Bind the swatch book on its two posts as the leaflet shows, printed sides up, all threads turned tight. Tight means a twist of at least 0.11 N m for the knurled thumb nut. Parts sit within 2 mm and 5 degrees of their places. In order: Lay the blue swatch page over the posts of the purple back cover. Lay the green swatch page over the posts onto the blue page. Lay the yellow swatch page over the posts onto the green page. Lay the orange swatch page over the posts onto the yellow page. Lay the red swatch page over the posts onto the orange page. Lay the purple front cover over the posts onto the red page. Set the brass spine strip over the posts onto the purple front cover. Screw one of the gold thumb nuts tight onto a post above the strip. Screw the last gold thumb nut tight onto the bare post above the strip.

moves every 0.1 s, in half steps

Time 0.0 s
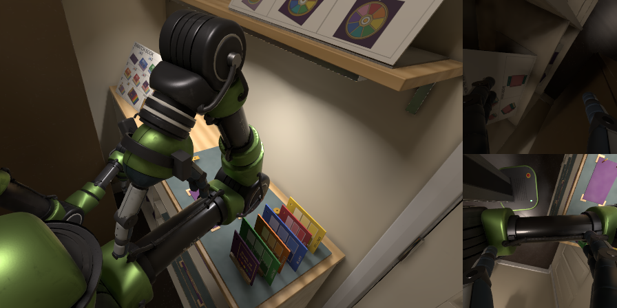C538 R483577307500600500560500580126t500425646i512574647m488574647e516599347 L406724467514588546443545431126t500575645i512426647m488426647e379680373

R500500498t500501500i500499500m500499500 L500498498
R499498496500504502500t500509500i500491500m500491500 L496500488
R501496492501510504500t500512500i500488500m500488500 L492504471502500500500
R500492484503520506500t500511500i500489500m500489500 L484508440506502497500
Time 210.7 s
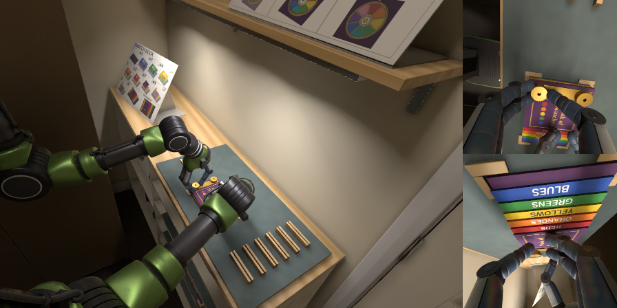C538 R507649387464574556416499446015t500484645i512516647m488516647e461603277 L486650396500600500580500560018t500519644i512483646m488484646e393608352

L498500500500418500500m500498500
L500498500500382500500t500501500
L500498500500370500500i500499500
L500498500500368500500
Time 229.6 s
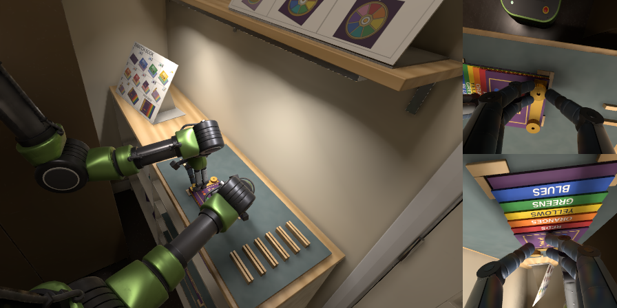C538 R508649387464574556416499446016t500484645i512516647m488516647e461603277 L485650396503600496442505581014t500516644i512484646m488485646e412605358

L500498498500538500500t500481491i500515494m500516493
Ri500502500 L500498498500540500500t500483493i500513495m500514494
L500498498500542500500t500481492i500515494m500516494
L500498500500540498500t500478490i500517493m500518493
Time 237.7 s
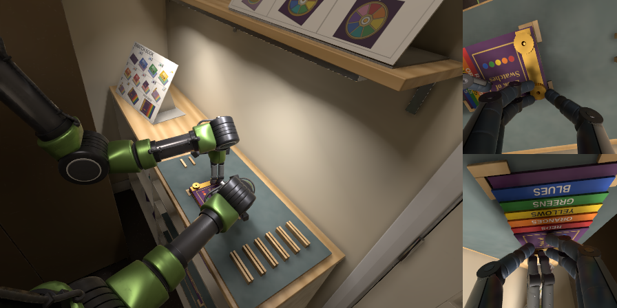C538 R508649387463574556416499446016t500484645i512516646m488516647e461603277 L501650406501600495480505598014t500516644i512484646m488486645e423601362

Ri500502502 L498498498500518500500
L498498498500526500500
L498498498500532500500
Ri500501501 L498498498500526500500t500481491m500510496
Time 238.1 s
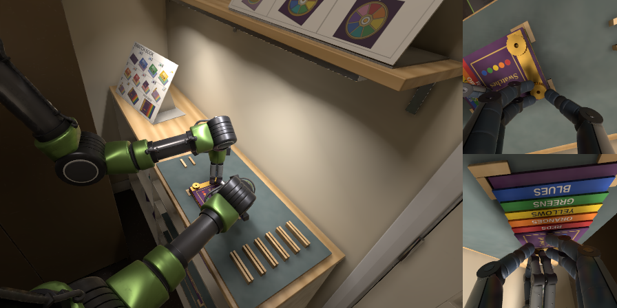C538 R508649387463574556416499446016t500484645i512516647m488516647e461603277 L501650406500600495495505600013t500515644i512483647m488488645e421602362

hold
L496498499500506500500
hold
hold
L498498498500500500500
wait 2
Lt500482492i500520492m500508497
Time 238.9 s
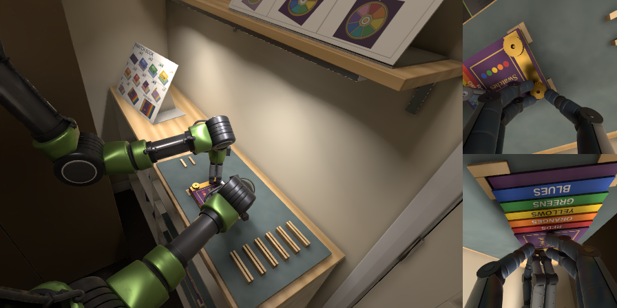C538 R508649387463574556416499446016t500484645i512516647m488516647e461603277 L501650406500600495499505600014t500516644i512482647m488488645e420602362

Lt500485493i500517493m500507497
Lt500493498i500507498m500503499
Lt500501500i500499500m500499500
Lt500502500i500498500m500498500
Lt500503500i500497500m500497500
Ri500500501 Lt500503500i500496500m500496500
L498500500t500511500i500491500m500486501
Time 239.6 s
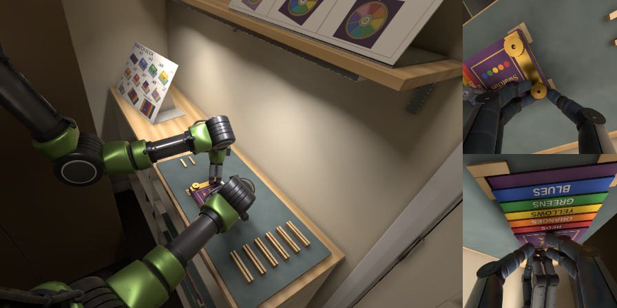C538 R508649387463574556416499446016t500484645i512516647m488516647e461603277 L501649406500600495499505600020t500519645i512479647m488485645e420602362

Lt500512501i500490500m500482501
Ri500501500 Lm500486501
Lm500494500
Lt500502500m500499500
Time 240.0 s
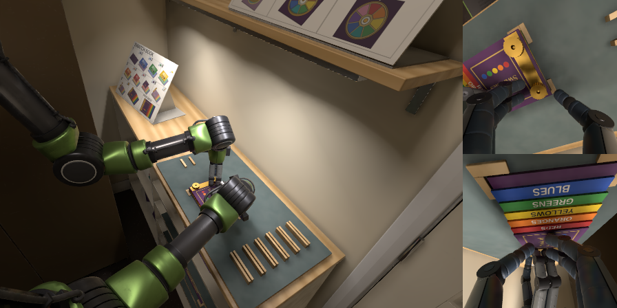C538 R508649387463574556416499446016t500484645i512516646m488516647e461603277 L501650406500600495499505600044t500531646i512469647m488469646e420602362

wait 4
L498498498
L496496499
R500494498i500500501 L496478499
R499478496 L498456498
R508452483 L500426500
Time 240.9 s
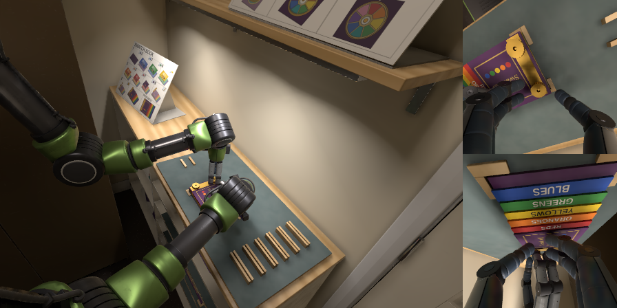C538 R508648386463574556416499446016t500484645i512516647m488516647e461603277 L501646406500600495499505600045t500531645i512469647m488469646e420602362

R518428465 L500404498
R531422445 L498390498
R539426430 L498388498
R546432423 L498406498
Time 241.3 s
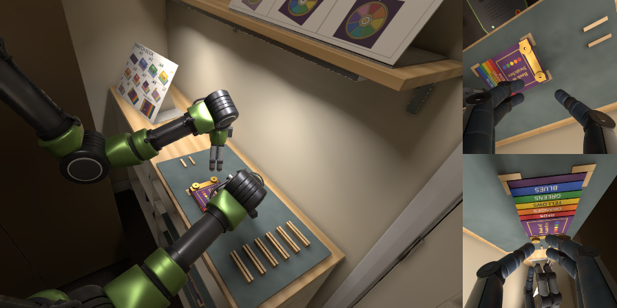C538 R512637380464574556416500446016t500484645i512516647m488516647e461604273 L501631406500600496499504600045t500531645i512469647m488469646e424600363

R546434423 L498430498
R540446434 L498460498
R528460452 L498480500
R514476472
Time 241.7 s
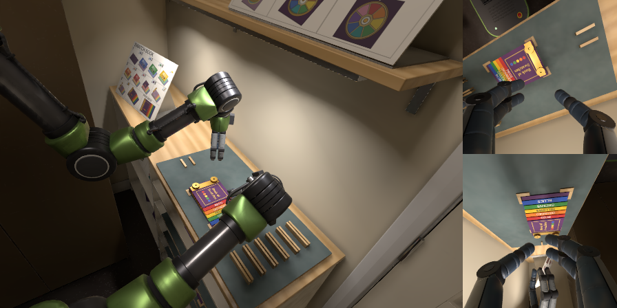C538 R520626367464574556416500446016t500483645i512516647m488516647e462604270 L501620406500600495499505600045t500531645i512469647m488469646e427599364

R504488487
hold
hold
hold
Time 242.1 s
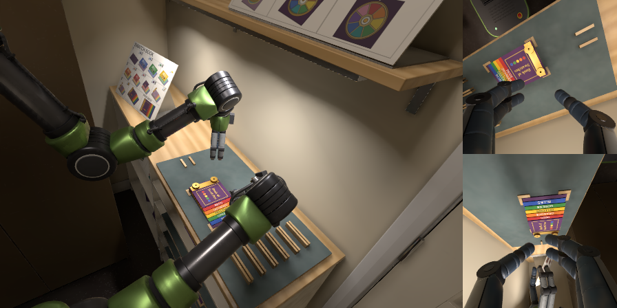C538 R521625366464574556416500446016t500484645i512516647m488516647e462604270 L501620406500600495499505600045t500531645i512469647m488469646e427599364

hold
hold
hold
hold
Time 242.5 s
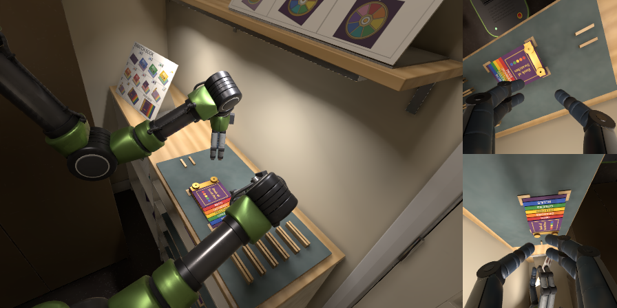C538 R521625366464574556416499446016t500484645i512516647m488516647e463604270 L501620406500600495499505600045t500531645i512469647m488469646e427599364

hold
hold
hold
hold
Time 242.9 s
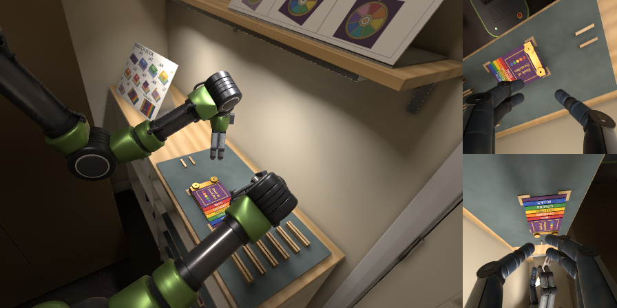C538 R521625366464574556416499446016t500484645i512516647m488516647e463604270 L501620406500600495499505600045t500531645i512469647m488469646e427599364

done
